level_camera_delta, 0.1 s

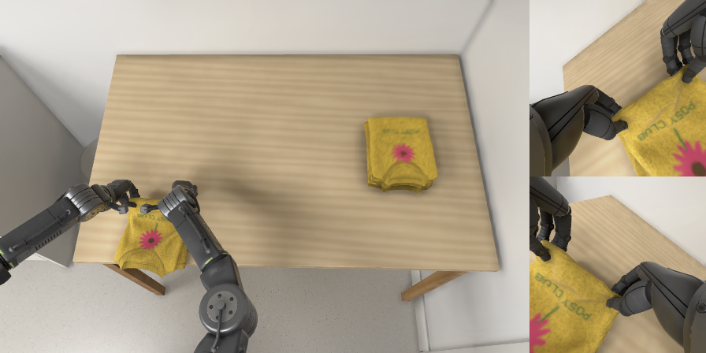R -276 1088 409, -18 98 -13, 1 14 99, 3, tips 15 31 105, 19 47 106, 4 46 105, -11 41 103, -23 41 92. L -402 1089 413, 16 98 -15, -11 -14 -99, 2, tips 14 -33 103, 19 -48 106, 4 -48 106, -11 -40 102, -23 -42 92. Base. Camera 1952, -3 91 41, 100 4 0

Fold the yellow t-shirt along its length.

R496507506501498499497t502534481i497478489m500492495r500499499l500500500 L496507503501498500498t503471483i497520491m500512494 B500500500
